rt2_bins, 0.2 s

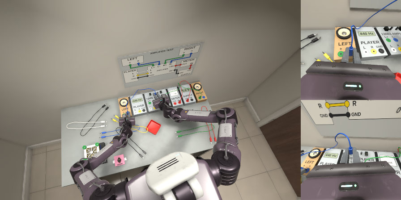R 657 -133 966, 90 14 -42, 15 -99 0, 11. L 603 97 873, 83 -17 -53, -19 -98 0, 11. Base. Camera 89 66 2067, 43 -12 -89, -26 -97 0

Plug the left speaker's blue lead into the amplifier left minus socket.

0 128 128 128 128 128 128 255 128 128 127 129 129 129 255 128 128 128
